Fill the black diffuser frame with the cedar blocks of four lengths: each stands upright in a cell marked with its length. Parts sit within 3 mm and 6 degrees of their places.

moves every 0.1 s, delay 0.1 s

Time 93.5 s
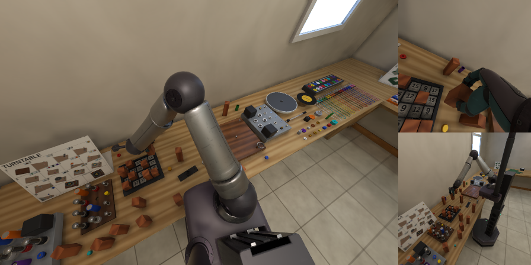C555 R425671341499600502477498597035t515519624i523569625m506569625r490542556l478542551e494553314

R448515449500482501500
R451520451500483501500
R462525461500486501500
R475527473500490501500
R487520485
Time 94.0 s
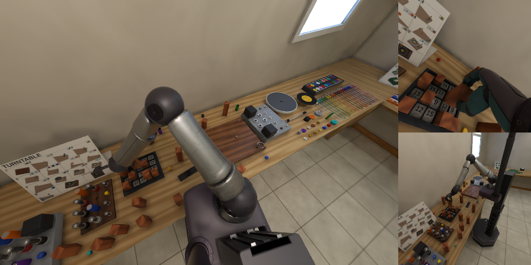C555 R406679323499600502456498590035t515519624i523569625m506569625r490542556l478542551e481561311

R495511493
hold
hold
hold
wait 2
R502499499
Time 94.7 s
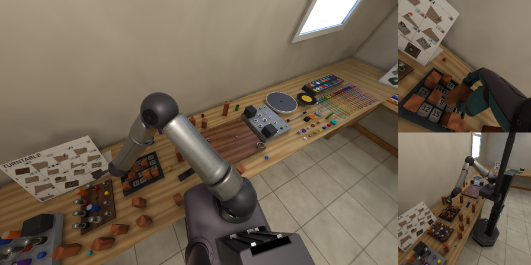C555 R404683321498600502453498588035t515519624i523569625m506569625r490542556l478542551e477565311

R503499499
hold
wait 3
R501503501
R501509501499499500500
R501520501
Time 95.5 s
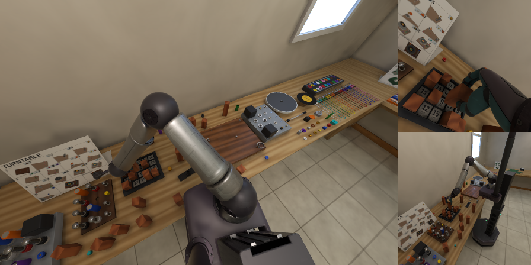C555 R404683321498600502453498588035t515519624i523569625m506569625r490542556l478542551e477565311

R501530501
R501539500
R501543499500500500500
R501539499
R502531499
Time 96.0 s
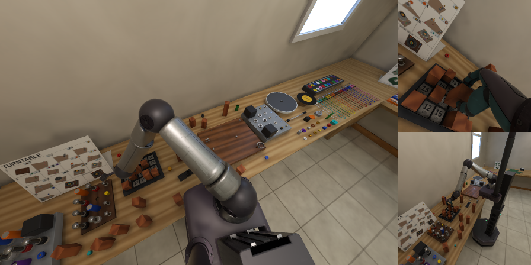C555 R404695321498600501452499588035t515519624i523569625m506569625r490542556l478542551e472574313

R502519499
hold
hold
hold
hold
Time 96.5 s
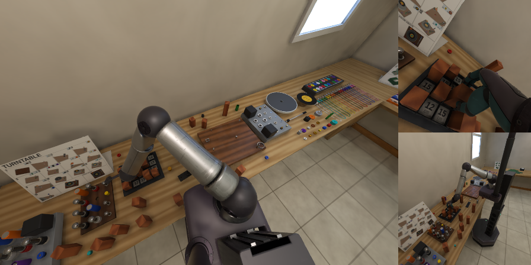C555 R404703321498600501452499588035t515519624i523569625m506569625r490542556l478542551e469580313

R501506500
R501512500
R501517499
R501517499
R502512499
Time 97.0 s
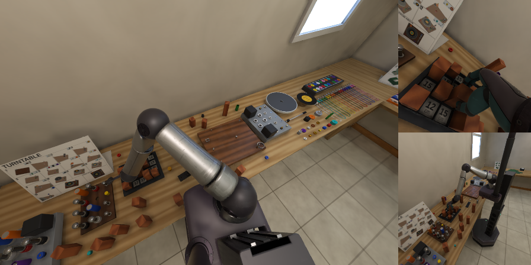C555 R404707321498600501452499588035t515519624i523569625m506569625r490542556l478542551e468582313

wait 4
Rt500509499i500495499m500496499
R501500500t500501500i500500501m500499500
Rt500498500i500502500m500502500
Rt500496500i500504500m500504500
Rt500491500i500512500m500513500r500499502l500499501
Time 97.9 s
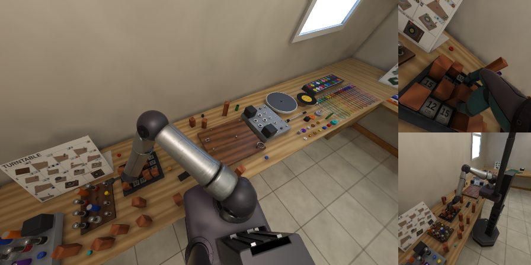C555 R404710321498600501452498588037t515518624i523570626m506570625r490542556l478542551e467585314

Rt500486500i500516500m500517500l501498505
Rt500491500r500499506l500499503
Rt500497500m500506500r500499504l501498503
R502497499l501498503
R502488499r500500502
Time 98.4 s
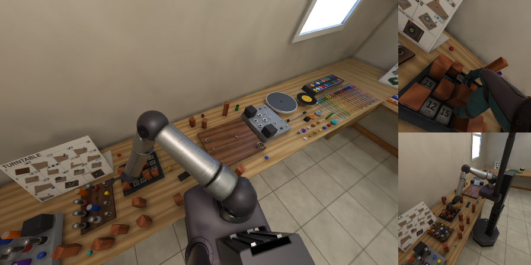C555 R404710321498600501452499588067t515505624i523587625m506588625r490540562l478540555e467585314

R503478500500501500500r500500502
R508464506500502500500r500500502l500500502
R516455515500503500500r500500502
R530458527500505500500r500500502
R541467538500507500500l500501501
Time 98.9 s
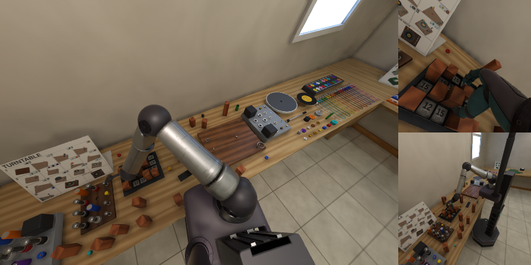C555 R406701323498600501454499589067t515506624i523587625m506588625r490540565l478538559e471577314

R549478545500508500500
R553486549500508499500
R555491551500509499500
R556495551500509500500
R555497551500510500500
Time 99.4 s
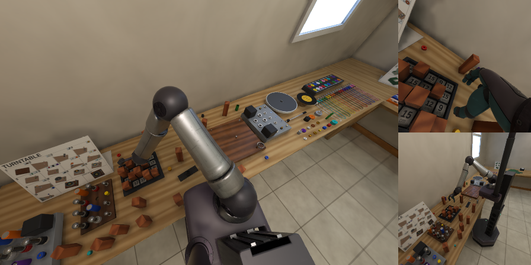C555 R423692340499600501463499593067t515506624i523587625m506588625r490540566l478539560e484566319

R556499551500510500500
R555500551500511500500
R556502551500511499500
R556502551500511499500
R556503551500510500500
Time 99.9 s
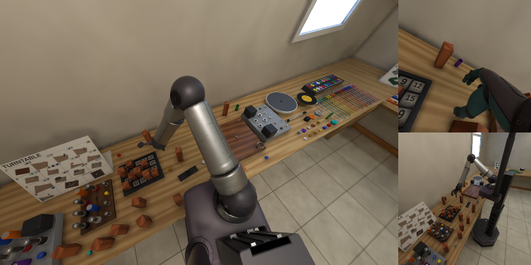C555 R443691359499600501475499597067t515506624i523587625m506588625r490540566l478539560e496562325

R556502552500511500500
R556503552500511500500
R555503551500511500500
R556503551500511500500
R555503551500510500500
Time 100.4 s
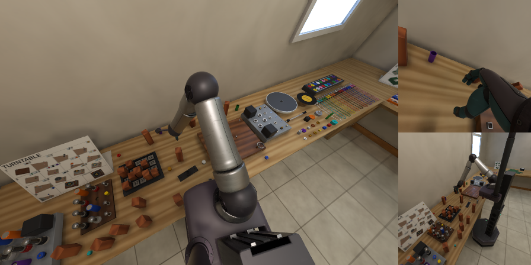C555 R466693382499600500491500600067t515506624i523587625m506588625r490540566l478539560e506563331

R556504551500510499500e522511515
R556504551500510500500e520513516
R556505551500510500500e519515516
R556506552500510500500
R555506551501509500500
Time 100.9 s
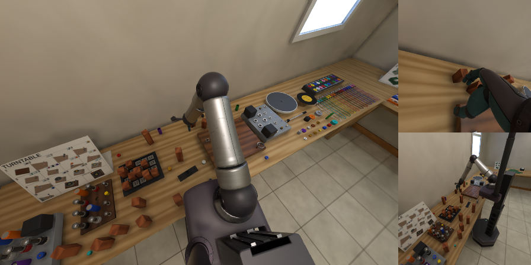C555 R488695403500600500506500600067t515506624i523587625m506588625r490540566l478539560e514567337

R554508551501508500500
R552510548501508500500
R545513541500507500500
R534514531500505500500
R521510518
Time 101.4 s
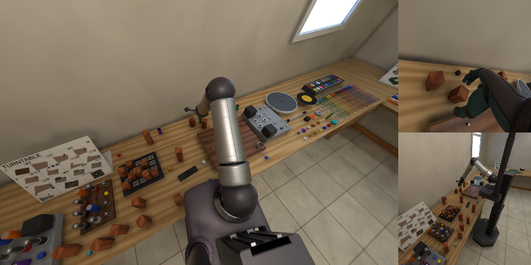C555 R508699422500600500517500599067t515506624i523587625m506588625r490540566l478539560e522576344

hold
hold
R501500500
hold
hold
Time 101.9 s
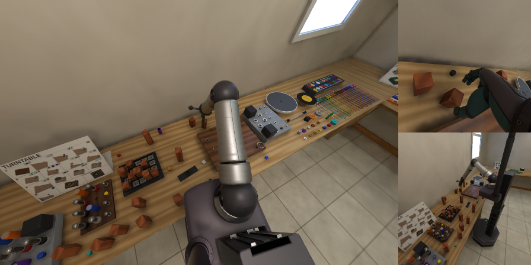C555 R513701427500600500519500598067t515506624i523587625m506588625r490540566l478539560e526580346

hold
hold
hold
R500499499
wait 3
R500508498t500505500i500495500m500495500
R500516498
R500523498i500495500m500495500
R501526499t500504500i500495500m500495500
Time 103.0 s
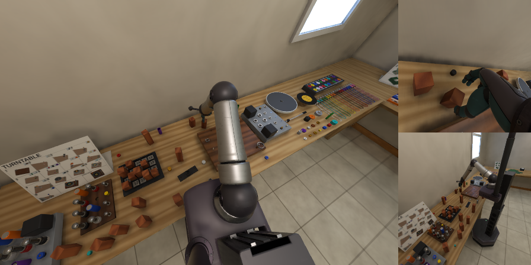C555 R513703427500600500519500598059t515509625i523583625m506584625r490540566l478539560e525582347

R501523499t500504500i500495500m500495500
R501517499t500504500i500495500m500495500
R501510499t500504500i500495500m500495500
Rt500504500i500495500m500495500
Rt500504500i500495500m500495500
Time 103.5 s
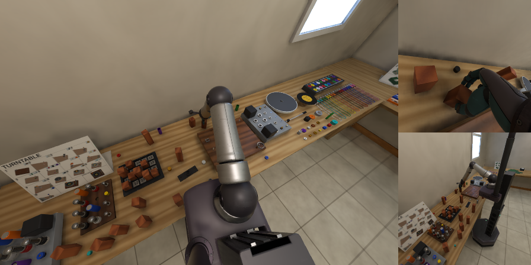C555 R513712427500600500519500598047t515515625i523576625m506577625r490540566l478539560e522588349

Rt500504500i500495500m500495500
Rt500505500i500495500m500495500
Rt500500499i500495500m500495500
Rt500503499i500499499m500498499
Rt501512498i500497499m500496498r500500498l501500498
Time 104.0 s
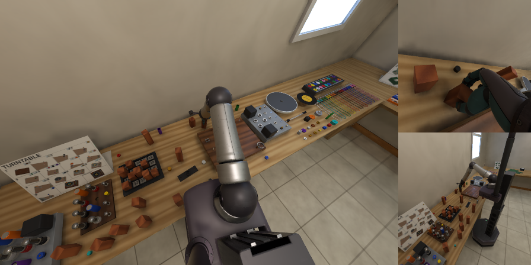C555 R513712427500600500519500598037t515517625i523570626m506570626r490540566l478539560e522589349

R500499498t501520497i499494499m500494498r500500497
Rt501521496i499492498m500492497r500500497l501501497
Ri499490498m500490497r500500497
Ri499489498r500500497l501500498
R501498499r500500497l500500498
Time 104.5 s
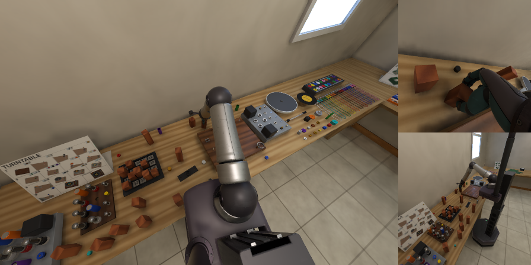C555 R513712427500600500519500598035t515520624i523570625m506570625r490540563l479540557e522589349

R500489499r500500497l500500498
R498478497500499500500
R489464490501497500500r500501497l500501498
R478456481500495500500
R464456471501492500500
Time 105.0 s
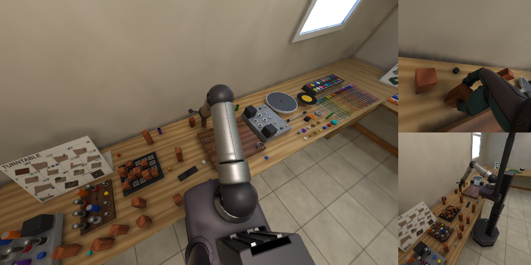C555 R512707426500600500519500598035t515520624i524569626m507570625r490540559l479540553e522584347

R454462463500491500500r500501499l500501498
R447471457500490500500
R445479454500490500500
R444485452500489500500t502520496i499490497r500501499
R444488451500488500500
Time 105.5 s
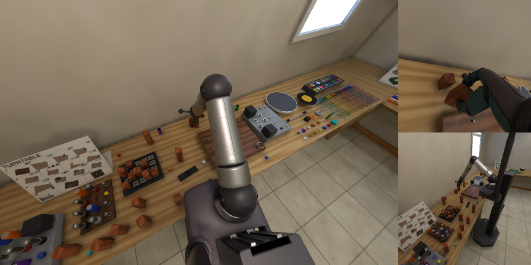C555 R494693413500600501507499600035t515520624i524569626m507570625r490541557l478542551e515569338

R444490449500488500500
R444491448501488500500
R446493446501488500500
R447493446500488500500
R449493445500488500500
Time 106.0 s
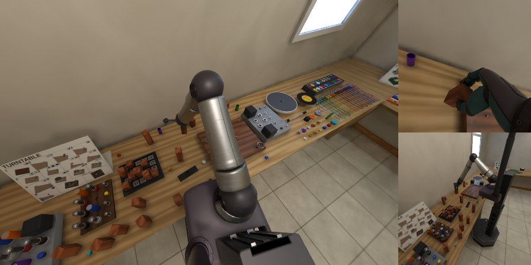C555 R472689393500600502491498600035t515520624i524569625m507569625r490542556l478542551e508562331

R450492443500488501500e484492485
R452493441500487501500
R453492441500488501500
R454493440500488500500
R455493439500488500500
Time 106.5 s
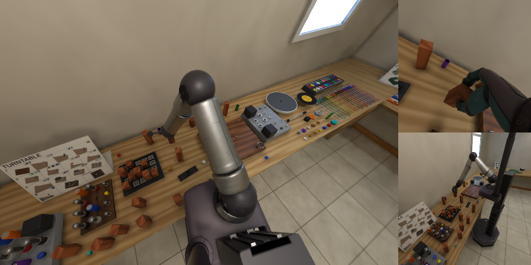C555 R452686371499600502474498597035t515520624i524569625m507569625r490542556l478542551e501558324

R457493437500489500500
R458492437500489501500
R459492436500490501500
R461493439500491501500
R467496447500493500500
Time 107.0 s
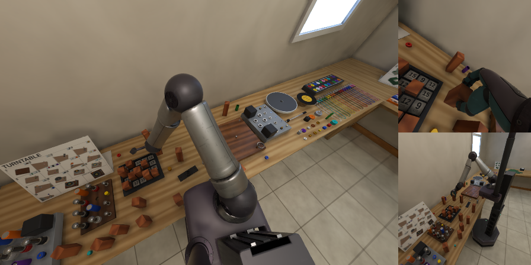C555 R434684347499600502459497591035t515520624i524569625m507569625r490542556l478542551e493556316

R475499458500495500500
R485500473500497500500
hold
hold
R500499498
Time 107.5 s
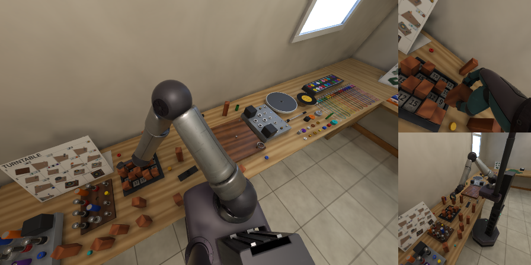C555 R424683332499600502453497588035t515520624i524569625m507569625r490542556l478542551e487557311

hold
hold
R501504499
R502509500t503520496r499501500
R502520500
R502529500
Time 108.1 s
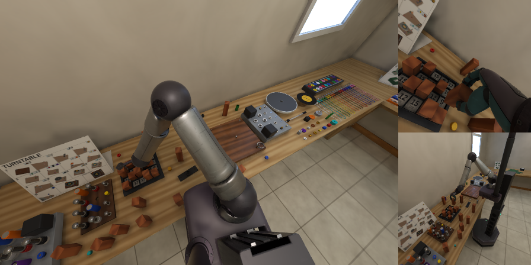C555 R424684331499600502453497588035t515520624i524569625m507569625r490542556l478542551e486558312

R501539499e482532516
R501542499
R501538500
R502530500
R502518499
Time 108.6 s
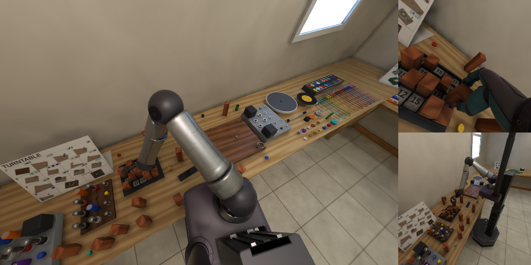C555 R424697331499600502453498588035t516519625i524569625m507569625r490543556l478542551e479569317

hold
hold
hold
hold
hold
hold
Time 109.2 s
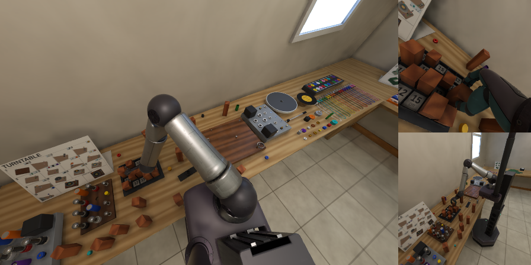C555 R424703331499600502453497588035t516519625i524569625m507569625r489543556l478542551e477573318

hold
R502499500t500520496m499491497
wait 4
R501501499
R501504498499501500500
R501507498
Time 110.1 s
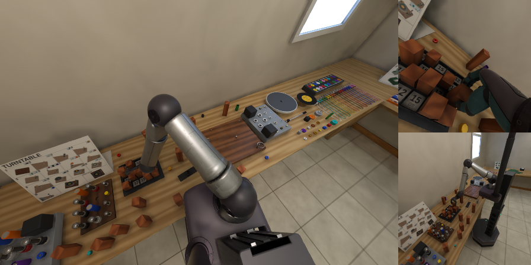C555 R424703332499600502453497588035t515519625i524569625m506569625r489543556l478542551e477573318

R501510499
R501513499
R501515499
R501511499
hold
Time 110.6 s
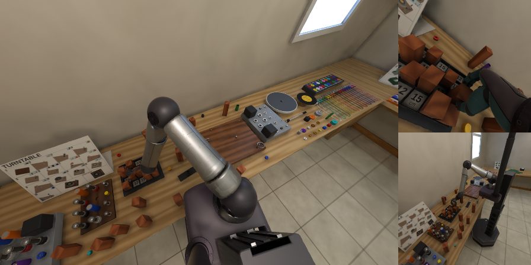C555 R424708331499600501454498589035t515519625i524569625m506569625r489543556l478542551e476577319

hold
hold
Rt501515497i499493498m500493498
R501498499t500505499i500498499m500498499
Rt500499500i500501500m500501500
Rt500497500i500503500m500503500
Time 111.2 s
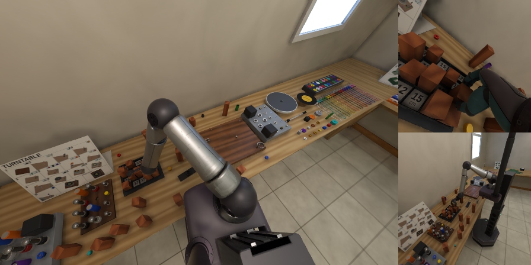C555 R424709331499600501454498589036t515519624i524570625m506570625r489543556l478542551e475578320

Rt500495500i500505500m500505500
Rt500485500i500517500m500518500r500498503l501498504
Rt500489500m500515500r500498506l500499503
Ri500510500r500499504l501498506
Rr500500502l500499503
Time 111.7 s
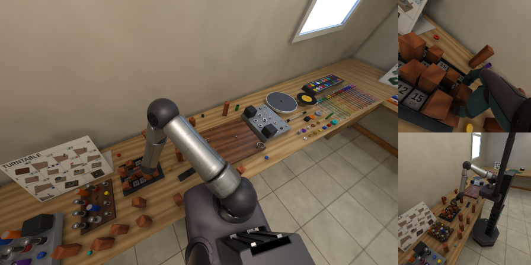C555 R424709331499600501454498589066t515506625i524587625m506587626r490541560l478540554e475578320

R501495500r500500502l500500503
R501485500l500500502
R504473504t500501500r500500502l501499502
R510462513500499500500r500500502l501500502
R518460526r500500502
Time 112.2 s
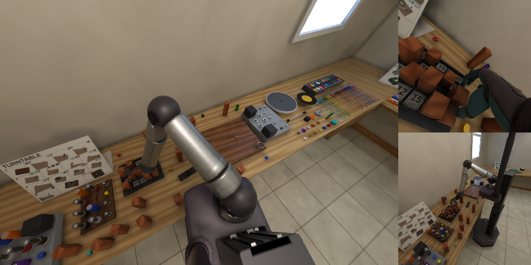C555 R424706331499600501454498589067t515505624i524588625m506588625r490541563l478539558e477575319

R528467541500498499500r500500502
R536478552500498499500
R540489559500498500500r500499501
R541495561500498500500e539497526
R542499562500497500500
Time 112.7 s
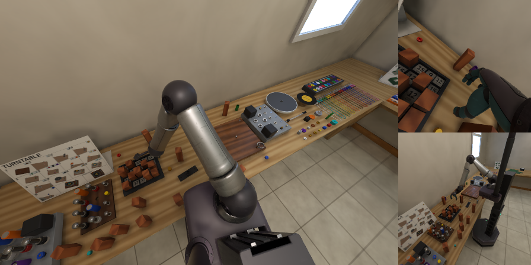C555 R435694350499600501452499587067t515506624i524588625m506588625r490540566l479539559e489564322

R542502562500497500500
R542503562500497500500
R542504562500497500500
R542504562500497500500
R543505562500497500500
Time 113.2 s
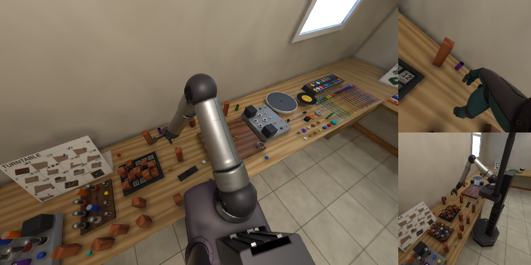C555 R450695372499600501448499586067t515506624i524588625m506588625r490540566l479539559e504565332

R543505562500497500500
R542505562
R542504562500498500500
R542504562500497500500
R542504562
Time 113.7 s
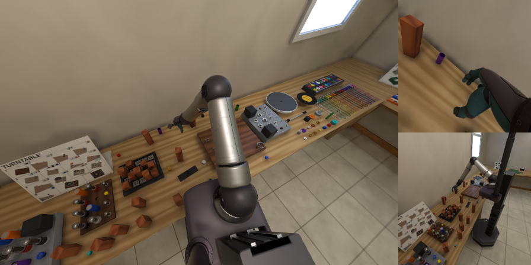C555 R467697400500600500445500583067t515506624i524588625m506588625r490540566l479539559e517572341

R542505561501497500500
R542505561
R538506556500498500500
R532507546
R523507532500499500500
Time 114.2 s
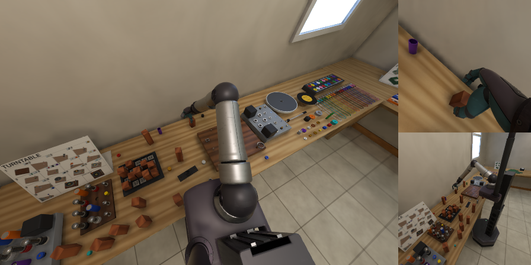C555 R482700424500600500442500581067t515506624i524588625m506588625r490540566l479539559e527583347

R513504518
hold
hold
hold
hold
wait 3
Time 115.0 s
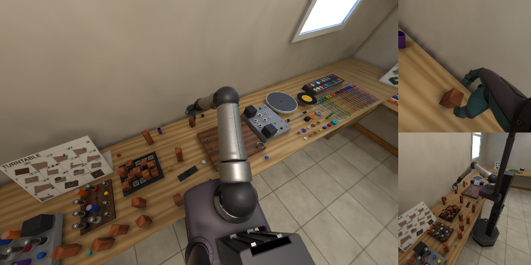C555 R487701430500600500441500581067t515506624i524588625m506588625r490540566l479539559e529589350

R500499499
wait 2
R500507499t500505500i500495500m500495500
R500515498
R501523498i500495500m500495500
R501526498t500504500i500495500m500495500
R501522499t500504500i500495500m500495500
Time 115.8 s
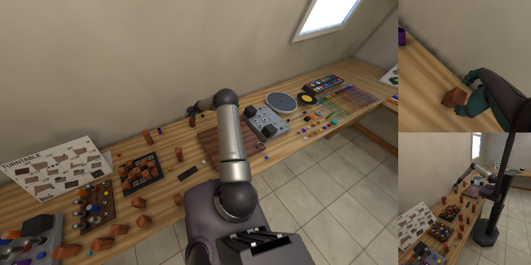C555 R487705430500600500441500581058t515510624i524583625m506583625r490540566l479539559e529592351

R500517499t500504500i500495500m500495500
R501510499t500504500i500495500m500495500
Rt500504500i500495500m500495500
Rt500504500i500495500m500495500
Rt500504500i500495500m500495500
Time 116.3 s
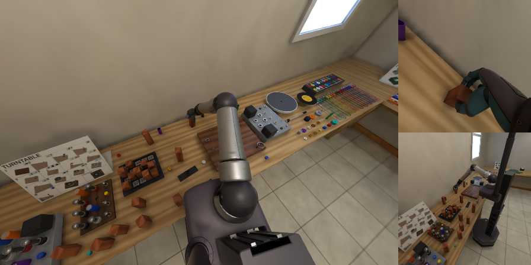C555 R487712430500600500441500581043t515516625i524574625m506574625r490540566l479539559e530598352

Rt500505500i500495500m500495500
Rt500501500i500495500m500495500
Rt500504499i500498499m500498499
Rt501512498i499496499m500496498r500500498l500500498
Rt501520496i499494498m500493497r500500497
R500499499t501520496i499492498m500492497l501500497
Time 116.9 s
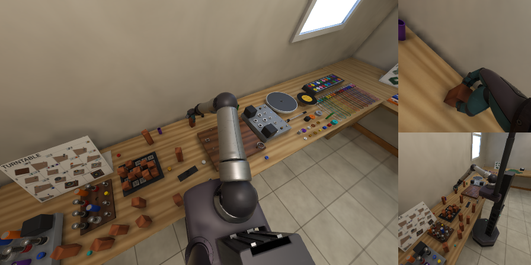C555 R487712430500600500441500581036t515519624i524570625m506570625r490540565l478540558e530598352

Rt501520496i499490498m500490497r500500497
Rr500500497l501501498
R500497499l500500498
R500490499500499500500r500500497l500500498
R499479498500498500500
R494465492500493500500r500501497l500501498e499473493
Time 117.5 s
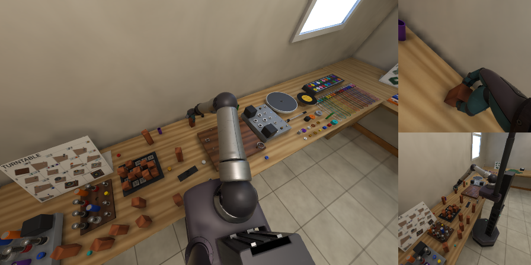C555 R487711430500600500441500581035t515520624i524570625m506570625r490540560l479540555e530597352

R487455485500489500500
R475454473500484500500
R466459464500481500500r500501499l500501498
R458469456500479500500
R454478452500478500500
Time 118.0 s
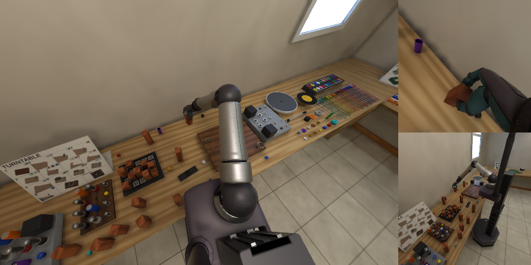C555 R480696423500600500430500571035t515520624i524570625m506570625r490541557l478541552e530584348

R452485450500477500500r500501499
R451490450500476500500
R452494450500475500500
R453496451500475500500
R454497451499476501500
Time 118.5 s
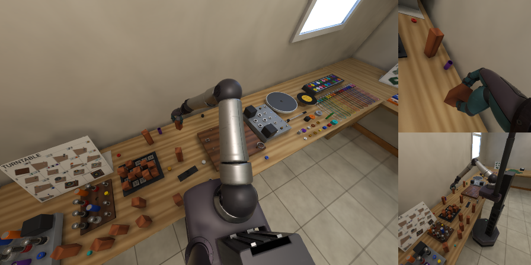C555 R463691406500600501413500548035t515520624i524569625m506570625r490542556l478542551e528578345

R454498451499476501500
R454498452499476501500e478503499
R454498452500475500500e474503498
R453498452500476500500
R453498451500476500500
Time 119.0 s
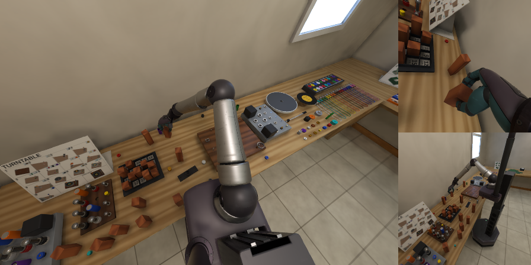C555 R442690385500600500401500513035t515520624i524569625m506570625r490542556l478542551e521578345

R452498450500476500500
R452498449500476501500
R451499448500477501500
R451498449500478501500
R451498449500479500500
